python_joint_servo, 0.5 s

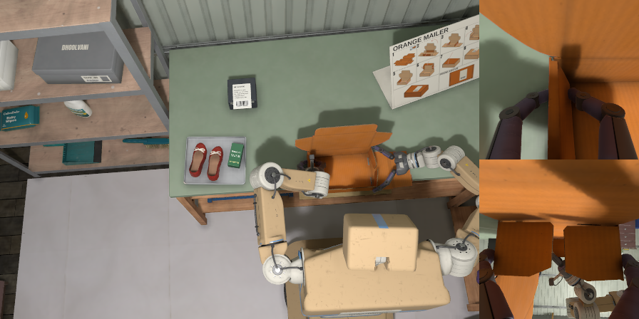R joints 62 47 -70 90 -45 30 -47, 423 -112 826, 1 91 -42, -100 1 0, 126, tips 0 -92 134, 0 91 135. L joints 105 8 -118 113 -70 -41 -73, 475 118 811, 67 -4 -74, 0 -100 5, 18, tips 0 19 144, 0 -16 144. Torso joints 387. Base. Camera -107 269 2620, 32 7 -94, -5 -99 -9
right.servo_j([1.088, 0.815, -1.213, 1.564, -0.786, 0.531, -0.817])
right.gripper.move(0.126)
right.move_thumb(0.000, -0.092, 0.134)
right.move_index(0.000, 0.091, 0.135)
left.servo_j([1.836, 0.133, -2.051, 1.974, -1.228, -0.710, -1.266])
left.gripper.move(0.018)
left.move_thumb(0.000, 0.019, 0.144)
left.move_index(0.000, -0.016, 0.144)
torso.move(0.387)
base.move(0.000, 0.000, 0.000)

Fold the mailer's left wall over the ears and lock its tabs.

right.move_thumb(0.000, -0.088, 0.137)
right.move_index(0.000, 0.084, 0.140)
left.servo_j([1.811, 0.288, -2.039, 2.042, -1.058, -0.783, -1.383])
left.gripper.move(0.001)
left.move_thumb(0.000, 0.009, 0.141)
left.move_index(0.000, -0.001, 0.139)
